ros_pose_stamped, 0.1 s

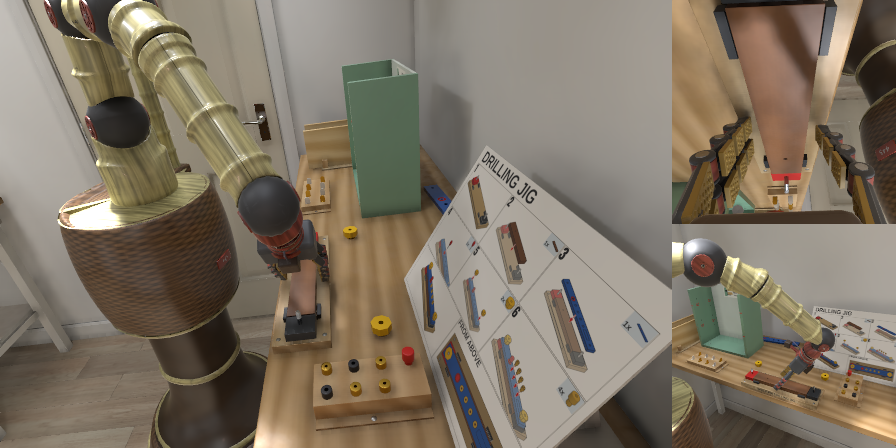R 491 -145 47, -17 56 -81, -96 -29 -1, 69. Base. Camera 777 -727 488, -29 83 -47, 96 26 -12
pose: {position: {x: 0.4911, y: -0.1450, z: 0.0470}, orientation: {x: -0.765, y: 0.565, z: 0.247, w: 0.186}}
gripper: {position: 0.0692}
base: {forward: 0.0000, left: 0.0000, turn_left: 0.000}

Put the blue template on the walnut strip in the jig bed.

pose: {position: {x: 0.4917, y: -0.1461, z: 0.0512}, orientation: {x: -0.765, y: 0.565, z: 0.247, w: 0.186}}
base: {forward: -0.0001, left: 0.0001, turn_left: 0.000}
